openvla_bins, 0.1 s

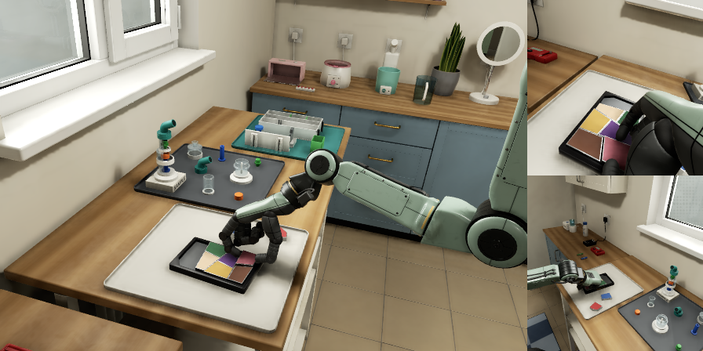R -36 184 948, -18 98 11, -94 -20 26, 19, tips 23 30 129, 23 81 130, 8 54 76, -13 51 68. Camera 1450, 6 -88 -46

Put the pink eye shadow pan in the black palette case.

128 129 128 128 128 128 8 128 128 128 128 129 129 128 128 128 128 128 128
